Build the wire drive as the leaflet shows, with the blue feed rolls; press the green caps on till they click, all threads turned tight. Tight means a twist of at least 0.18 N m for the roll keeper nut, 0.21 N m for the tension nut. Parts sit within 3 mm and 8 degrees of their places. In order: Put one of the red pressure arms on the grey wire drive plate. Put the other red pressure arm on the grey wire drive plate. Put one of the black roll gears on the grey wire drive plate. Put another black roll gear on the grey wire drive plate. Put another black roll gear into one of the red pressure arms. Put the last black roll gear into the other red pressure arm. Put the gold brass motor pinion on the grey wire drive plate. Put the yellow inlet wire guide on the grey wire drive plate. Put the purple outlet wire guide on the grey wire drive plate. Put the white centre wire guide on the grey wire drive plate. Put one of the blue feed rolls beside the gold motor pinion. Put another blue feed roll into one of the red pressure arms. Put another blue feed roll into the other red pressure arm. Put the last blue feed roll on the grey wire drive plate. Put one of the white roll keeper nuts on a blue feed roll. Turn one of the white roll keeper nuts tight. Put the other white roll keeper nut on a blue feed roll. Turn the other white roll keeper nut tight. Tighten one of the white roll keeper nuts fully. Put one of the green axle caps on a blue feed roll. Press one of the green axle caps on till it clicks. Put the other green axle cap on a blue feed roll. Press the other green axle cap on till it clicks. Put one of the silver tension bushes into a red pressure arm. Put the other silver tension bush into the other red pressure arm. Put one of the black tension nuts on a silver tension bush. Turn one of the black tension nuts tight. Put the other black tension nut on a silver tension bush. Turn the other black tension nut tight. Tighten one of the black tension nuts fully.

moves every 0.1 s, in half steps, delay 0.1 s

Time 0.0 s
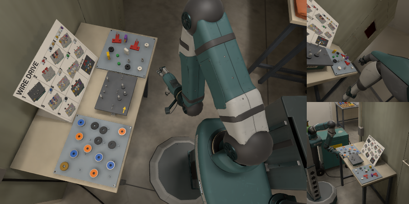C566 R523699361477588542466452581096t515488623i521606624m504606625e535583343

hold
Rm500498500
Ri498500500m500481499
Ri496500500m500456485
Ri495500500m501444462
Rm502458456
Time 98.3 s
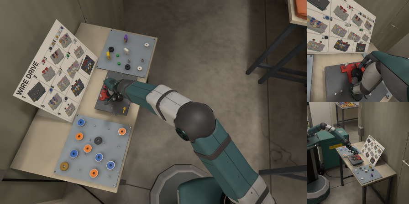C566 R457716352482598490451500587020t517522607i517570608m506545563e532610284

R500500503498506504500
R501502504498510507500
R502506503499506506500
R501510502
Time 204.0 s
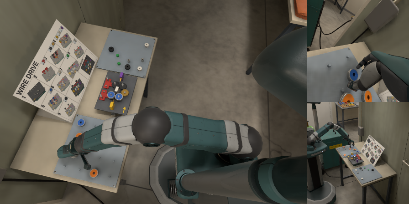C566 R417734282499600510401501489031t515515625i515578625m506544574e506616282

hold
hold
Rt500505500i500495500
hold
Rt500505500i500495500
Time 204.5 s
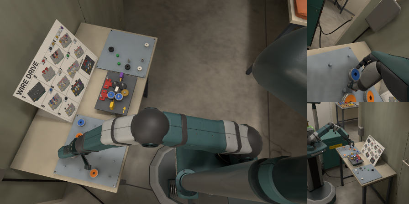C566 R417736282499600510401500489029t515516625i515577625m506544574e505617282

Rt500505500i500495500
Rt500504500i500495500
Rt500500499i500499500
Rt500504499i500496499m500500499
Rt500508498i501492498m500500497
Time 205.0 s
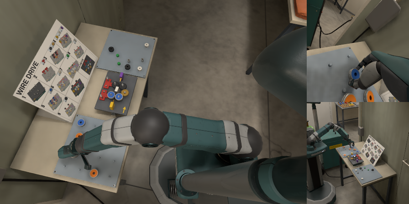C566 R417736282499600510401500489022t515521625i515572626m507544574e505617282

hold
Rt500509499m500500497
Rm500500497
Rm500500497
Rm500500497
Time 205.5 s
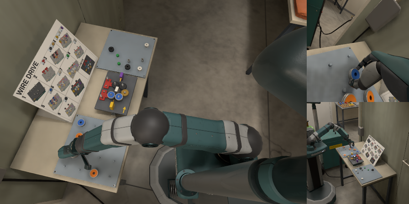C566 R417736282499600510401500489021t515522624i516571625m507544570e505617282

R502490503
R505474509m500500497
R514462524500504500500
R524458547500508500500
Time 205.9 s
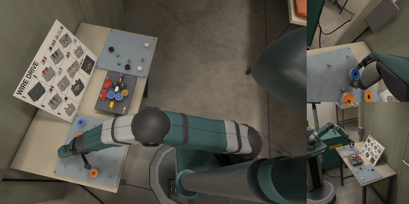C566 R418733283499599510401500490020t515522625i515571625m507544567e506615283

R533458568500512500500m500500497
R541462580500516500500
R543464586500516500500
R544466588499516498500
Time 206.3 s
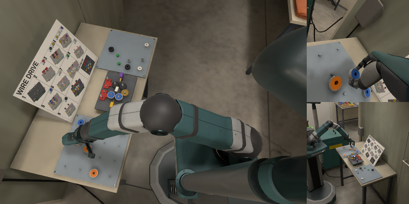C566 R425724296499600510400500498020t515522625i515571625m507544564e512606288

R544468590499518498500
R546470594500518500500
R546470594502518499500
R546472594502518499500
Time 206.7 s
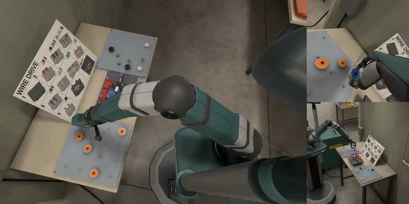C566 R434718315501600509401500512020t515522625i515571625m507544563e519598296

R545474595500520500500
R546476594499520498500
R547476595500518497500
R547480595502518499500
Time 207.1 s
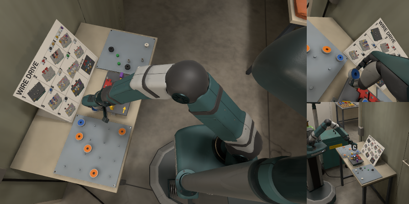C566 R444712335502600509404500527020t515522625i515571625m507544563e526593304

R547482595500520500500
R548488592500520500500
R544492588500518500500
R539498579502516499500
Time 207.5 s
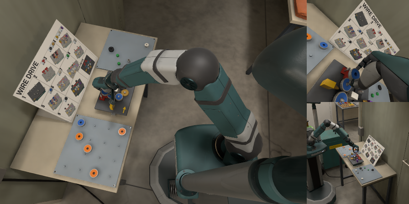C566 R454708355504600508409500540020t515522625i515571625m507544563e532591311

R531508562502512499500
R522520544500508500500
R516520526500506500500
R508508514
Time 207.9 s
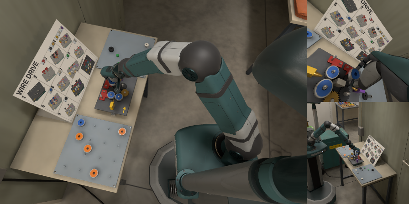C566 R460709367505600508413501548020t515522625i515571625m507544563e533593317

Rt501507499m500501500
hold
hold
R502502499502498499500
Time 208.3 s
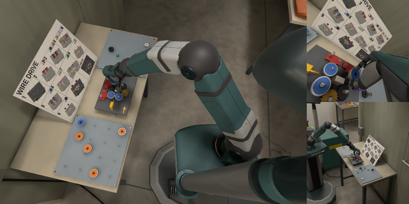C566 R461711370505600508413501550021t516522625i515571625m507545563e533594318

R503504498502496499500
R502506499502498499500
R502508499
R500510500
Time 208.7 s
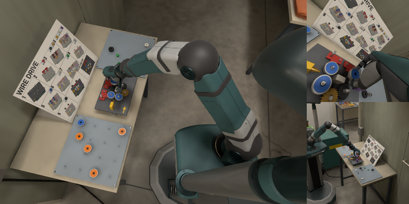C566 R462712370506599509413501549021t516522625i515571625m507545563e533594318

R500510500
R500508500
R500508500
R502510499
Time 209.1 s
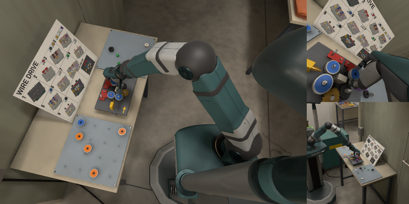C566 R462715370506599509413501549021t516522625i515571625m507545563e532596319

R502510499
R500510500
R500510500
R500510500
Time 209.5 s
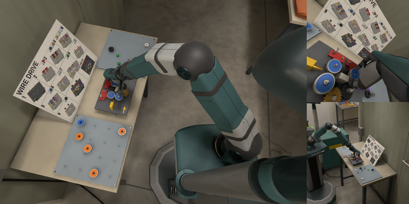C566 R462717370506599509413501549021t516522625i515571625m507545563e531597320

R500510500
R500506500
hold
hold
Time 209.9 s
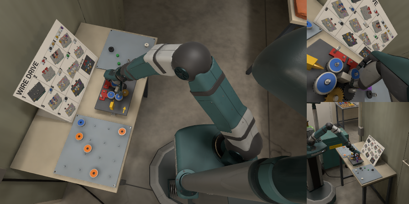C566 R462719370506599509413501549021t516522625i516571625m507545563e530598320

R500502500t500504499i500496499
Rt500499500i500499500
Rt500498500i500502500
Rt500497500i500504500
Ri500503500
Ri500501500
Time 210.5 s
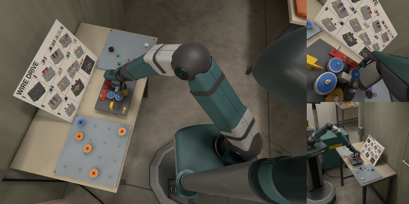C566 R461720370506599509413501549025t516519625i515574625m507545563e530598320

Rt500499500m500499505
Ri500501500m500498507
Rm500498508
Rm500500506
Rm500501504
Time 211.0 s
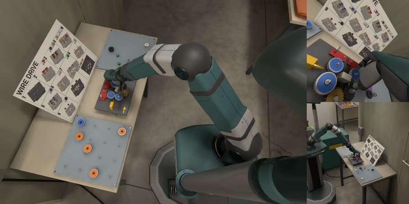C566 R461720370506599509413501549026t516518625i515575625m507543570e530598320

R502488499
R502470499m500500502
R490462487498500501500t500497500i500503500
R474462467495500504500
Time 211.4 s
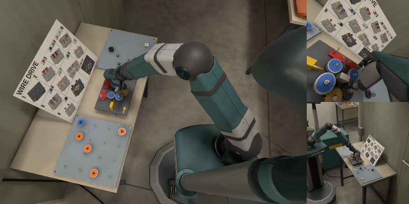C566 R462717369506599509413501549026t516518625i515576625m507544574e531597319

R459472448492500506500
R448486434492500506500
R442502426489498506500
R439512423489498506500
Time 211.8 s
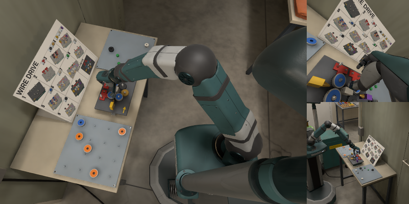C566 R453710359502600504413500548030t515515625i515578625m507543574e530594314

R438516422491498507500
R441518422491498507500
R442524424489498506500
R444528427491498505500
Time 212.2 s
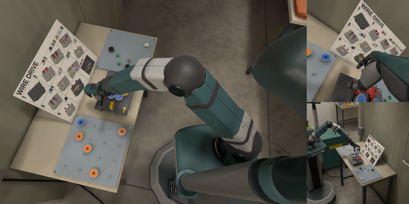C566 R440714342498600497412499547030t515515625i515578625m507543574e523598308

R448530434491500505500
R455530444491500505500
R466530453492500503500
R475530466495502504500
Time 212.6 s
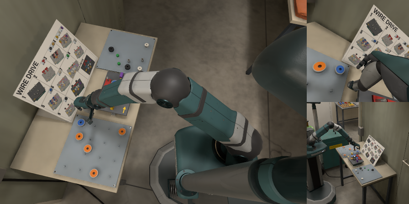C566 R430720329495599490412500547030t515515625i515578625m507543574e516605303

R487522480495502504500
R495510491
hold
hold
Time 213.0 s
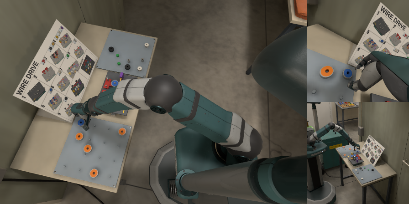C566 R425725323493599487412500548030t515515625i515578625m507543574e513609302

R488516494500498500500
R477532490
R478540492500498500500
R483536495
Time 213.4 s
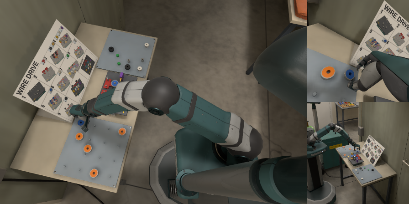C566 R422729322493599487412500547030t515515625i515578625m507543574e511612302

R492530496
R498522497
hold
R500502500
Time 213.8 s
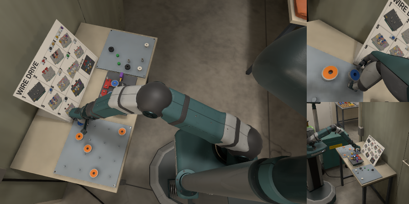C566 R420735321493599486411500546030t515515624i515578625m507543574e508618302

hold
Rt500506500i500495500
hold
hold
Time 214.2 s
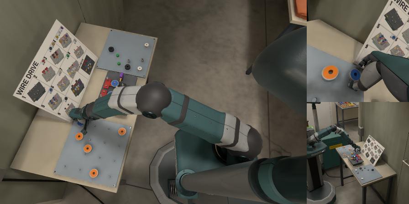C566 R420736321493599486411500546027t516518625i515576625m507543574e507619302

Rt500505500i500496500
Rt500499500i500496500
Ri500496500
Rt500503499i500498500m500500499
Rt500509498i500495499m500500497
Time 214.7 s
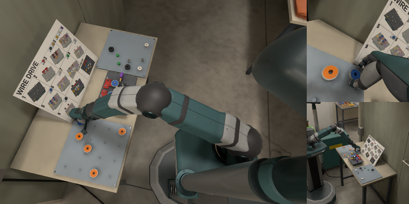C566 R420736321493599486411500546023t515520625i515572625m507543574e507619302

Rt501510498i501495499
Rt500510499i501494499m500500497
Rt500508499i501493499m500500497
Rm500500497
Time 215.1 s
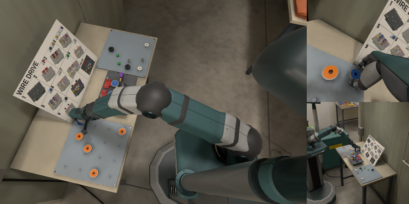C566 R420736321493599486411500546020t516522624i515572625m507543571e507619302

Rm500500497
R500490500m500500497
R500470500
R507448505m500500497
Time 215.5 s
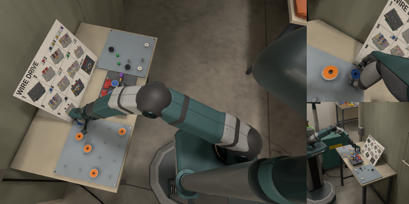C566 R420735321493599486411500546020t515523624i515572625m507543568e508618302

R514428512500502500500
R528424526500506500500
R548430541500510500500m500501498
R559440552500512500500
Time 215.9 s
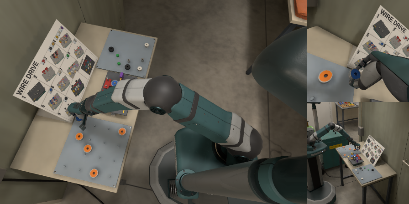C566 R423721324493599487412500548020t515523624i515572625m507543565e514607302

R568454561499514498500
R573468567499516498500
R576478570500516500500
R579484570500518500500
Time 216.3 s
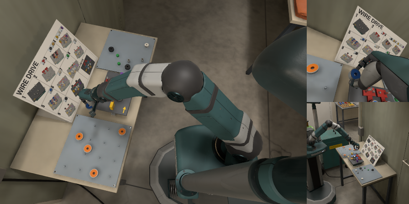C566 R438711337491599487418500557020t515523624i515572625m507544563e524596306

R579488570499518498500
R577494572500518497500
R577500572500518500500
R573504567500518500500
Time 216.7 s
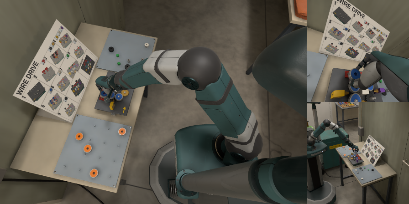C566 R454708352490599489427500568020t515523624i515572625m507544563e533590311

R566506560499516498500
R555508551500514500500
R544512539500510500500
R530510528500506500500
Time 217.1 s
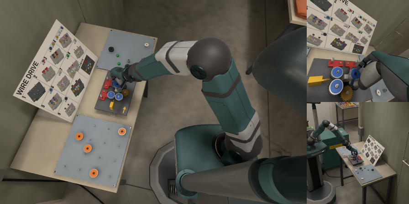C566 R468710364488599490436500577020t515523624i515572625m507544563e538589316

R513504513
R505500503500500500500
hold
R501498502500500500500
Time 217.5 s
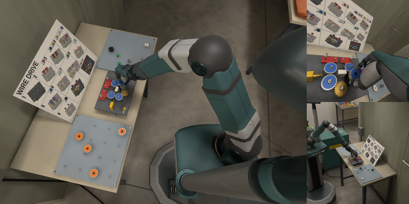C566 R472711367488599490438500579020t515523624i515572625m507544563e539589318

hold
hold
R500500500503496498500
R501502502505492496500
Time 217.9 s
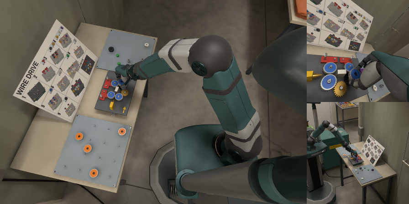C566 R472711368488599490439500579020t515523624i515572625m507544563e539589318

R500504500
R500508500
R502510499
R502510499
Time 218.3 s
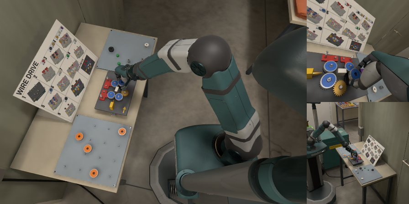C566 R472713368490599492436500577020t515523624i515572625m507544563e538590318

R500510500t502507499m500501499
R500510500
R500508500
R500508500
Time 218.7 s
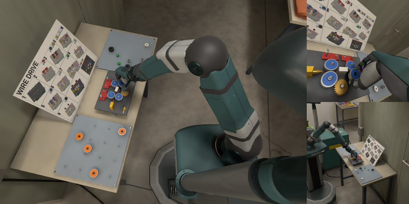C566 R472715368490599492436500577021t516523624i515572625m507545563e537591319

R501510502
R501510502
R500506500
Rt499507499
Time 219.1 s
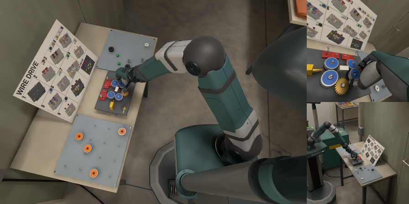C566 R472717368490599492436500577021t517522624i515572625m507545562e536593320

hold
hold
Rt500504499i500496499
Rt501500500i500501500
